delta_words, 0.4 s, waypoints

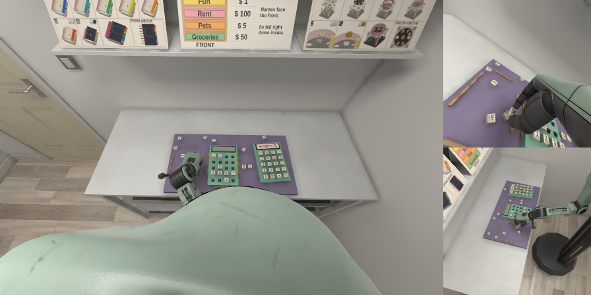R -149 817 383, 0 100 8, 15 -8 99, 7, tips 19 37 149, 22 73 150, 9 54 76, -14 52 67. Base. Camera 1754, 0 85 53, 100 0 0

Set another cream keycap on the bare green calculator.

R right 87 away 24 cw 26 close 7t501512497i501490497m500499501r500500500 B500500500
